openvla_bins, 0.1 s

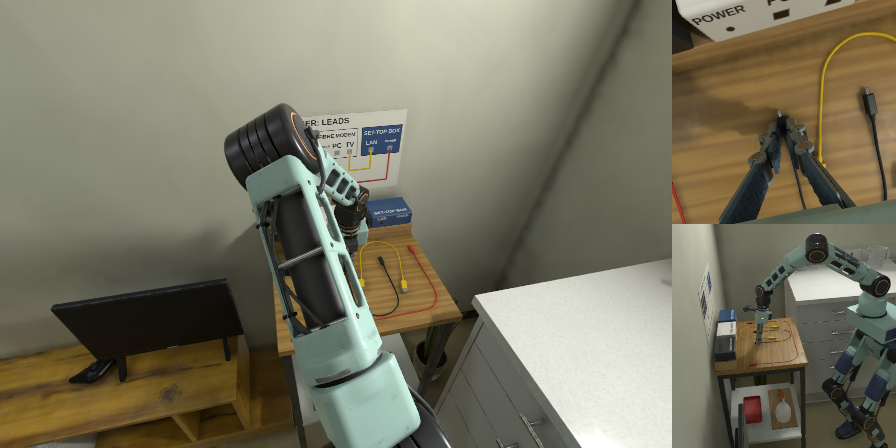R 25 121 927, -3 66 75, 97 -16 17, 10. Base. Camera 698, 0 -78 -63

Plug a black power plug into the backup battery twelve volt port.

128 125 126 128 128 128 0 128 128 128
